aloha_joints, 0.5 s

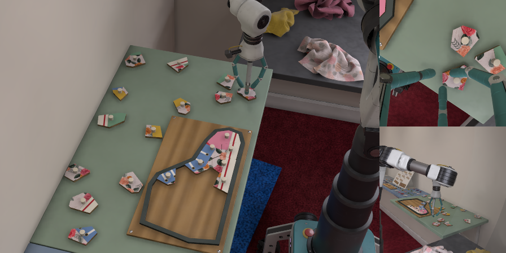R joints 63 73 -81 119 -106 79 -44, 369 -291 72, 0 0 -100, 1 -100 0, 28, tips 0 -21 200, 18 10 200, -18 10 200. Torso joints 413. Base. Camera 378 1156 1420, 9 -67 -73, -99 -13 1
[1.103, 1.281, -1.408, 2.072, -1.841, 1.373, -0.771, 0.16, 0.000, -0.021, 0.200, 0.018, 0.010, 0.200, -0.018, 0.010, 0.200, 0.413, 0.000, 0.000, 0.000]

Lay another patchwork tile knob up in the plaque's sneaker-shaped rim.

[1.043, 1.349, -1.422, 2.014, -1.850, 1.280, -0.833, 0.16, 0.000, -0.021, 0.200, 0.018, 0.010, 0.200, -0.018, 0.010, 0.200, 0.413, 0.000, 0.000, 0.000]
